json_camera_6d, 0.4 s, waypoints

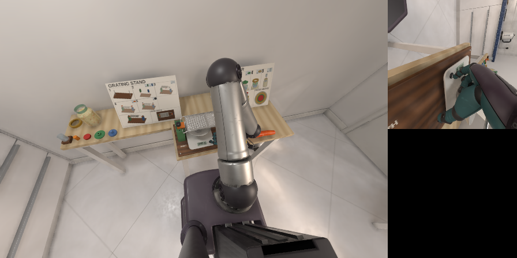R 147 48 821, -24 -16 96, -82 56 -11, 59, tips 15 -3 125, 15 97 125, 6 43 74, -10 40 66, -22 40 59. Base. Camera 778, 0 -53 -84
{"arm": {"position": [0.147, 0.048, 0.821], "rotation": [0.522, 0.812, 0.262, -0.819, 0.562, -0.111], "gripper": 0.059, "thumb": [0.015, -0.003, 0.125], "index": [0.015, 0.097, 0.125], "middle": [0.006, 0.043, 0.074], "ring": [-0.010, 0.040, 0.066], "little": [-0.022, 0.040, 0.059]}, "base": [0.000, 0.000, 0.000]}

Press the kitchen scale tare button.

{"arm": {"position": [0.147, 0.054, 0.829], "rotation": [0.523, 0.812, 0.260, -0.818, 0.563, -0.113], "gripper": 0.058, "thumb": [0.015, -0.003, 0.125], "index": [0.015, 0.097, 0.125], "middle": [0.006, 0.043, 0.075], "ring": [-0.010, 0.040, 0.066], "little": [-0.022, 0.040, 0.060]}, "base": [0.000, 0.000, 0.000]}
